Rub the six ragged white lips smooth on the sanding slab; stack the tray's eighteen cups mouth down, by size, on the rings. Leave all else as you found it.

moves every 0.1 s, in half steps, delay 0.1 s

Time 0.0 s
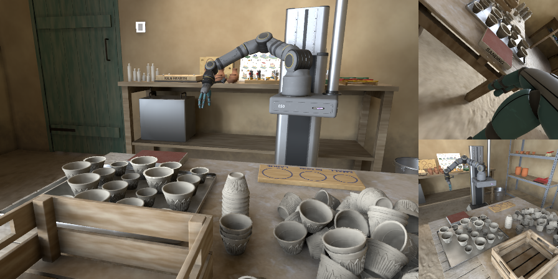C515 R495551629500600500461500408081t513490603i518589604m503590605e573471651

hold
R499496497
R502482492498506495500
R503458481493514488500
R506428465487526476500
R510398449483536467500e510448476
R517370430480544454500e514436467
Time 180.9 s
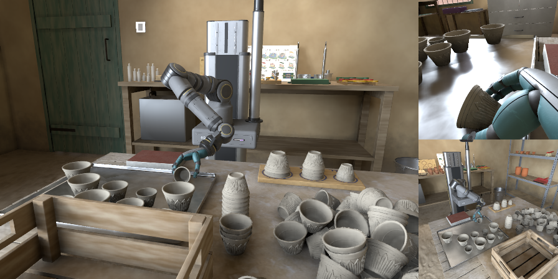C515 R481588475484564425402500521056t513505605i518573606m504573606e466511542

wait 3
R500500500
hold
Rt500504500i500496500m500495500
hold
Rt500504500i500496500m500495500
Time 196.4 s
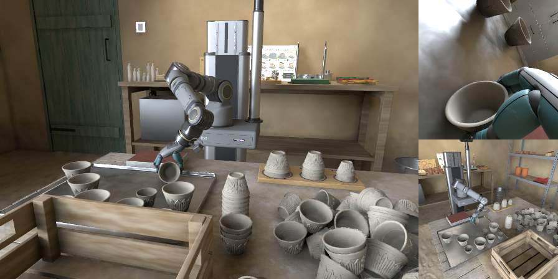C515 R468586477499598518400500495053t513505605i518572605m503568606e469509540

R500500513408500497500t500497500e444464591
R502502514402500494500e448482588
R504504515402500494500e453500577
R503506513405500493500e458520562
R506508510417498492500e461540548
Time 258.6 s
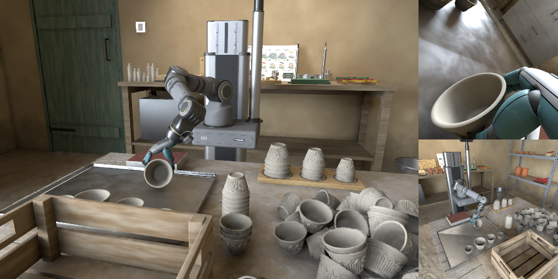C515 R464582464500600506400500497060t512503605i518577605m503574605e470514538

hold
hold
hold
Rt500511500i500493501m500497500
R498500499t500504500i500498500m500499500
R498500499498500499500t500499500i500501500m500501500
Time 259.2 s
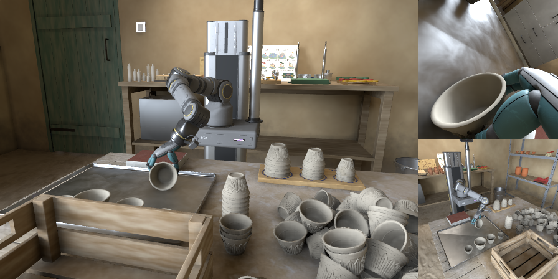C515 R466583465500599512400500495061t512502605i518578605m503574605e471515536

R500500500496500500500t500499500i500501500m500501500
R499498502478500500500t500498500i500502500m500502500
R499498506456500498500t500498500i500502500m500503500
R498500508428500498500t500495500i500505500m500507500e435468577
R499504511409500495500t500492500i500506500m500510500e428476592
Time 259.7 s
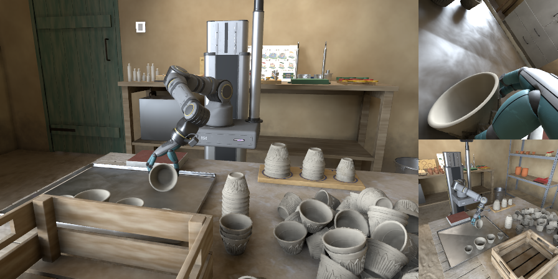C515 R466583465500600498400500495067t512499604i518580605m503577605e469513539

R501508512398500494500e431490595
R505510513394500493500t501497500e441510583
R507512512403498492500e451530567
R509512509419498493500e464542547
R507506504446498496500e478536527
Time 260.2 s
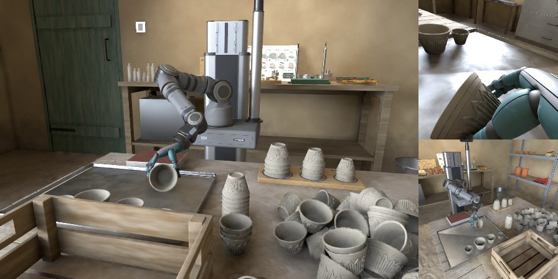C515 R466585465502577436400499495081t513492604i518586605m503586605e456512556

R504502502470500497500
hold
hold
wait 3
Rt500504500i500496500m500497500
Rt500506500i500494500m500495500
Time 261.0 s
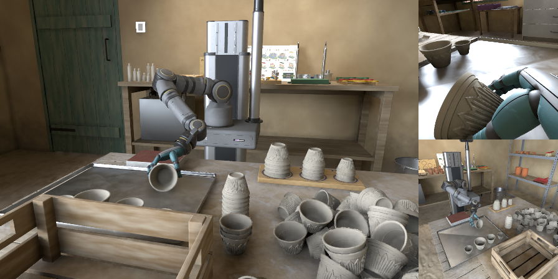C515 R466585465504564423400500495081t513492604i518586605m503586605e453516559

Rt500506500i500495500m500495500
Rt500505500i500495500m500495500
Rt499506500i500495500m500495500
Rt499506500i500495500m500495500
Rt500501500i500499500m500495500
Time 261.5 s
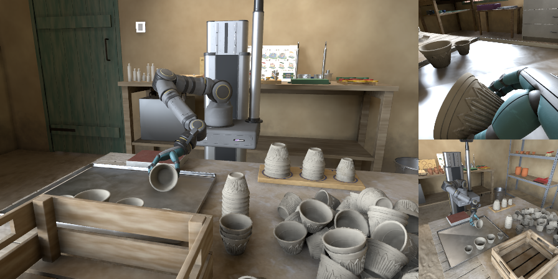C515 R466585465504564423400500495065t513501604i518578605m503578605e453516559

Rm500495500
Rm500495500
Rt500504500i500497500m500499500
Rt500510501i500494501m500499500
Rt500516501i500491501m500498500
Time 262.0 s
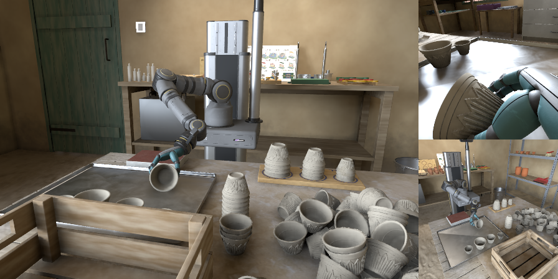C515 R466585465504564423400500495063t513500604i518577605m503574605e453516559

R502496501502498501500t500517500i500490500m500496499
R513478506506494501500
R530456515517486502500t501514499m500495499
R557432528531472504500t502514500m500495500
R583422541545458509500e523400531
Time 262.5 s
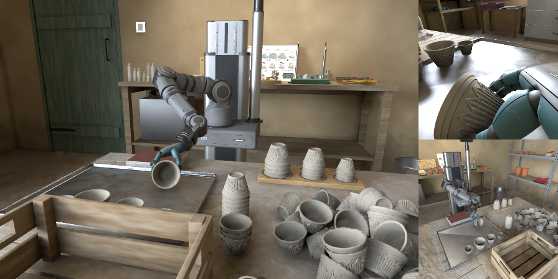C515 R469581467507568427400500491061t512503604i518577605m503575605e453513560

R604422551554448513500e535394528
R617426556558444518500e543400521
R624432557560442523500e551410510
R626436556562440528500e555426496
R629440550559438534500e560440478
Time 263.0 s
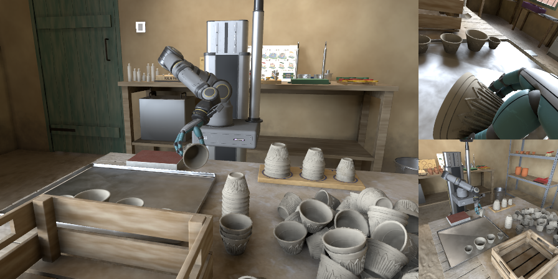C515 R490567478517590461410499457061t512502605i518577605m503574605e460494565

R631444547559438538500e564452460
R634448540554436544500e573462442
R634454531551436550500e583472427
R636460523547434554500e596480418
R635466515542436559500e610490414
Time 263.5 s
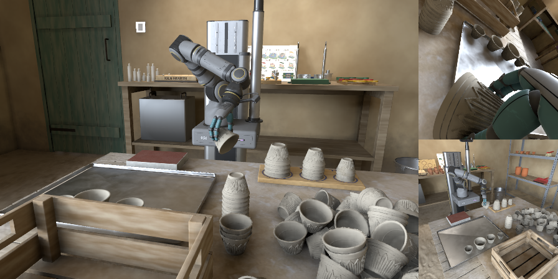C515 R515557488496600502436499423061t513502605i518577605m503574605e473484557

R632472507536436562500
R631478500530434566500
R631484493525434568500
R630490490517434569500
R626496489510436570500
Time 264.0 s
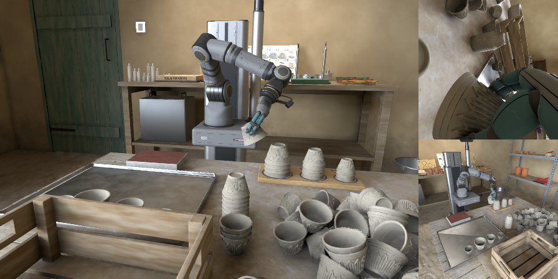C515 R540552489449585512477500403060t513502605i518577605m503574605e497484541

R616502490503438566500
R597510492499448555500
R575516497497458543500e586524493
R546516498496474527500e555514501
Re531504504
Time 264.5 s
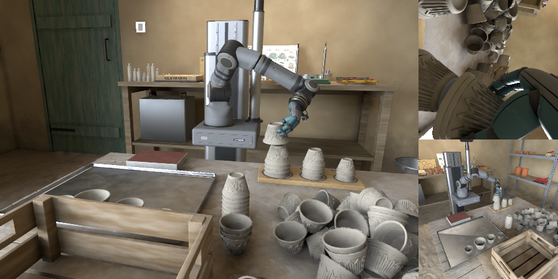C515 R560553486419558488514500401060t513502605i518577605m503574605e521490534

Rt499515500i499490501
R500498500500498500500
hold
hold
R498522499
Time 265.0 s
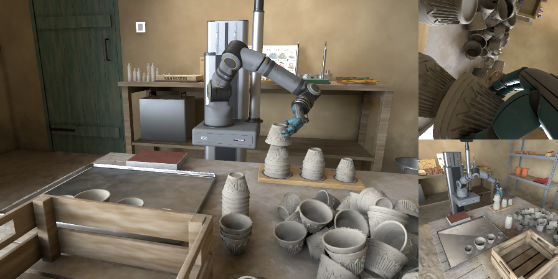C515 R561553486418554484518500402060t513503605i518577606m503574605e525491535

R499546497
R499564497
R499568497
R498556499
R498542499
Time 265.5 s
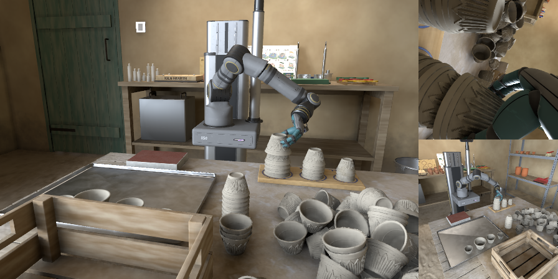C515 R561563485418554485518500402060t513503605i518577606m503574605e527495532

R499524502
hold
hold
R498502499
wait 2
Rt501507500i500495500m500498500
Rt501500500i500501500m501500500
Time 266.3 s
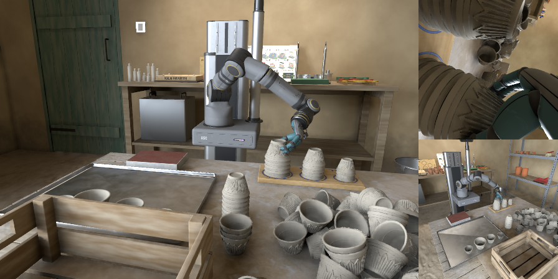C515 R562567485418554484518499402061t511502604i517577605m503574605e528498531

Rt500499500m500501500
R498494499503502499500t500499500i500502500m500502500
R497472496504506493500t500499500i500502500m500502500
R492446489503514486500t500498500i500503500m500503500
R468422475502528470500t501495500i500505500m500508500e447460512
R439410461502542454500t501495500i501503500e421454515
R409410449500552442500i501502500e399450519
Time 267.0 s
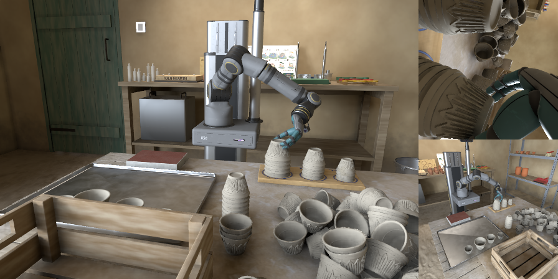C515 R560561484421560490512500401070t511498604i517582605m503579605e525494532

R391418444496558436500e391454527
R382430442488560434500m501501500
R375440441484562434500
R371452441476562435500
R370462443472564435500
